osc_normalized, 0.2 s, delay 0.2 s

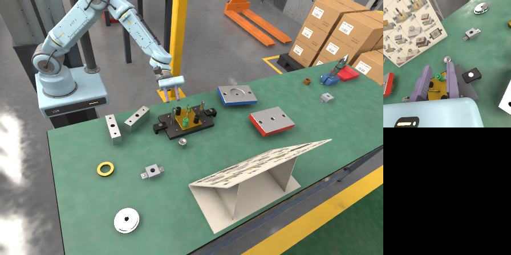R 552 396 166, 92 -18 -36, -27 -94 -21, 31. Camera 1157 94 765, -54 39 -74, 46 88 13

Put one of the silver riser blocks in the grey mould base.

[-0.085, -0.132, 0.018, 0.008, 0.069, -0.209, 0.14]
